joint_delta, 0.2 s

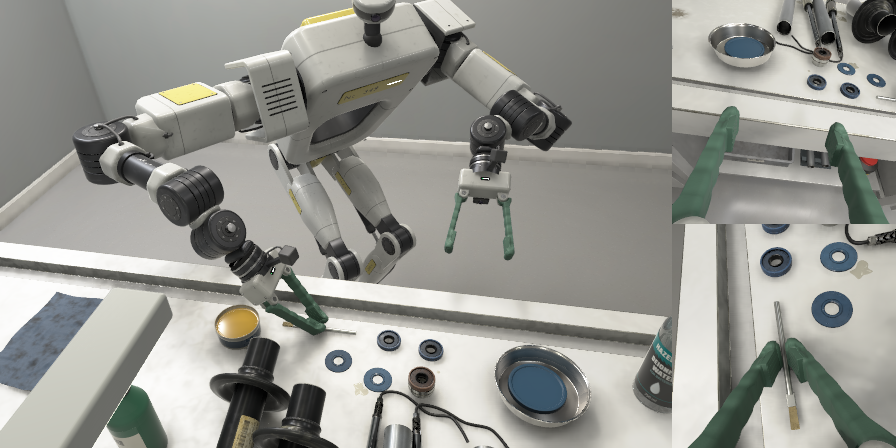R joints -33 97 74 106 -53 15 -104, 625 -463 857, 47 45 -76, 69 -72 0, 5. L joints 107 9 -57 98 -57 -44 -85, 704 -137 930, 59 -63 -50, -72 -69 1, 96. Torso joints 239. Camera 1191 -752 1572, -68 41 -61, 55 83 -5

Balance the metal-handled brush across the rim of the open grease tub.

R502501499499498501502499 L500500500499500500499500
